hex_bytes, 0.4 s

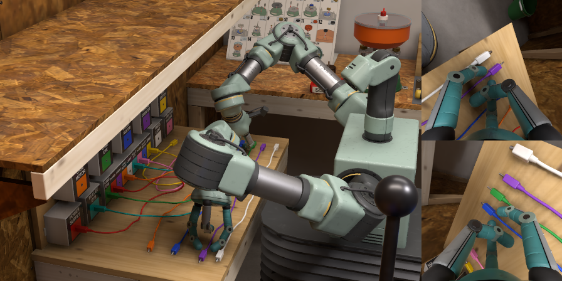R 79 824 1772, 17 81 56, -24 59 -77, 28, tips 0 28 102, 16 10 147, -17 10 147. L -20 824 1229, -14 81 -57, -20 -58 -79, 28, tips 0 -28 102, 17 -10 146, -17 -10 146. Base. Camera 846, 0 42 91, 100 1 0

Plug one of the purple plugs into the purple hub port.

7FC811826800800800C6D8008008008178258147F58448087FA7F781D800800800CAC8008008008077ED81A8077EB811800800800
